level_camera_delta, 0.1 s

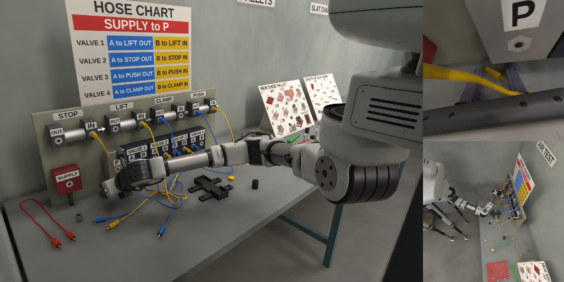R -332 488 778, -63 59 51, 64 1 77, 40. Base. Camera 504, 1 36 93, 100 -2 0

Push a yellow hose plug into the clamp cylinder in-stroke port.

R500500500 B500500500
